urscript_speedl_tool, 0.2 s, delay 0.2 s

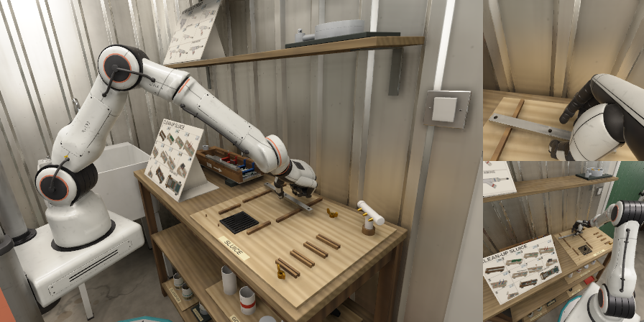R 137 431 873, -14 88 46, 92 -6 38, 20, tips 22 38 177, 21 95 178, 9 62 106, -14 57 94, -30 55 85. Base. Camera 483, -2 33 94, 100 7 0

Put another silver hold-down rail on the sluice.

speedl(in_tool([0.005, 0.003, 0.042, 0.00, 0.00, 0.00]), a=5)
rq_move(217)
set_thumb([0.000, 0.000, 0.000])
set_index([0.000, 0.000, 0.000])
set_middle([0.000, 0.000, 0.000])
set_ring([0.000, 0.000, 0.000])
set_little([0.000, 0.000, 0.000])
set_base([0.000, 0.000, 0.00])
